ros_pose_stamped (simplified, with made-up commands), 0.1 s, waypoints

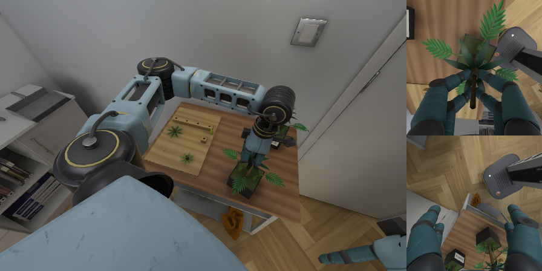R 339 -138 249, 0 0 -100, -87 50 0, 112, tips 19 -66 131, 19 66 131, -19 66 131, -19 -66 131. L 404 171 194, -1 7 -100, -84 -55 -2, 7, tips 19 12 130, 19 -12 131, -19 -4 130, -19 5 130. Base. Head 49 50. Camera 105 58 636, 43 49 -76, 75 -66 0
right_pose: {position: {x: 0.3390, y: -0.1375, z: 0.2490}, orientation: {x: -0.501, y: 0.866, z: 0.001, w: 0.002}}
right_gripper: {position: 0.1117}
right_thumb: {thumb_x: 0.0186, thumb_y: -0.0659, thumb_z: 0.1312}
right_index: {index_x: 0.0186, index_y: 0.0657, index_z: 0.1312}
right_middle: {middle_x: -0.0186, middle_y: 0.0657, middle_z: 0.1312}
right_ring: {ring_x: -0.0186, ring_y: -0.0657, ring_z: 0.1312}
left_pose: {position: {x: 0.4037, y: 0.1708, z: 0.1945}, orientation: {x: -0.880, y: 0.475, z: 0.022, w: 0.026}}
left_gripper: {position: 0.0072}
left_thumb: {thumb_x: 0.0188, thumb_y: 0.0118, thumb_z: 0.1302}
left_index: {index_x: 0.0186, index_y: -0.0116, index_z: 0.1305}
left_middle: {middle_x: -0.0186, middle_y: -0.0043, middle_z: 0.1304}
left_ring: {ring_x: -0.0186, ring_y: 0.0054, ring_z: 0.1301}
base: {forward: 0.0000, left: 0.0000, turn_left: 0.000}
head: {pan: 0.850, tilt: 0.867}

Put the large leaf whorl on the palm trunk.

right_pose: {position: {x: 0.3389, y: -0.1372, z: 0.2490}, orientation: {x: -0.500, y: 0.866, z: 0.001, w: -0.001}}
left_pose: {position: {x: 0.4038, y: 0.1708, z: 0.1859}, orientation: {x: -0.880, y: 0.475, z: 0.021, w: 0.022}}
left_gripper: {position: 0.0000}
left_thumb: {thumb_x: 0.0188, thumb_y: -0.0044, thumb_z: 0.1229}
left_index: {index_x: 0.0186, index_y: 0.0157, index_z: 0.1145}
left_middle: {middle_x: -0.0186, middle_y: 0.0203, middle_z: 0.1137}
left_ring: {ring_x: -0.0186, ring_y: -0.0186, ring_z: 0.1146}
base: {forward: 0.0003, left: 0.0000, turn_left: 0.000}
head: {pan: 0.844, tilt: 0.867}
